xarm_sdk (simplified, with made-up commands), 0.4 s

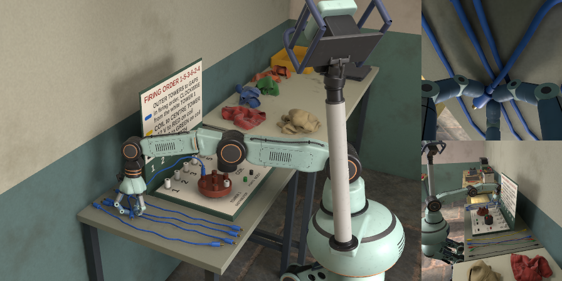R 616 325 6, -5 20 -98, -75 -66 -9, 12, tips 0 -19 133, 7 5 132, -12 9 131. Base. Camera -289 1432 1048, 41 -78 -47, -88 -47 0
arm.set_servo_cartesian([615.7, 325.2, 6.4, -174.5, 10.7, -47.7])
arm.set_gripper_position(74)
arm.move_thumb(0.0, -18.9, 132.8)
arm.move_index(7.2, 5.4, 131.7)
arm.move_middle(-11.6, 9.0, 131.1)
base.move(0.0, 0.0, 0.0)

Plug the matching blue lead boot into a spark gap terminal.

arm.set_servo_cartesian([571.9, 335.5, 18.3, -174.3, 10.9, -37.6])
arm.set_gripper_position(0)
arm.move_thumb(0.0, -15.1, 130.1)
arm.move_index(4.8, 2.1, 129.4)
arm.move_middle(-10.8, 6.7, 129.5)
base.move(0.1, -0.2, 0.0)
